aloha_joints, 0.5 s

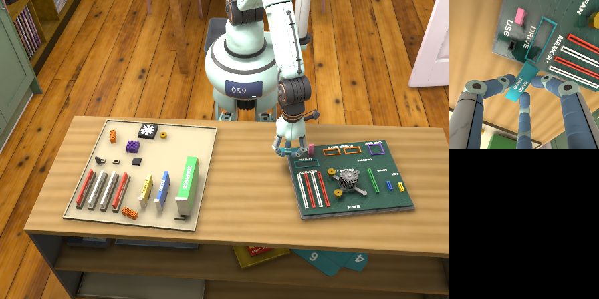R joints -19 35 100 -2 41 19, 485 165 90, 0 0 -100, 100 3 0, 26, tips 0 -23 147, 17 11 146, -17 11 146. Torso joints 320. Base. Camera 1474 85 1176, -67 -9 -74, -8 100 -4
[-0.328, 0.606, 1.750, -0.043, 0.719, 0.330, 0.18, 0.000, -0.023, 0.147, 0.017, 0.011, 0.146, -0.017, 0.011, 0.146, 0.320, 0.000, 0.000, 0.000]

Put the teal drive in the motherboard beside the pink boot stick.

[-0.436, 0.709, 1.664, -0.045, 0.701, 0.309, 0.08, 0.000, -0.019, 0.146, 0.014, 0.008, 0.145, -0.014, 0.008, 0.145, 0.320, 0.000, 0.000, 0.000]
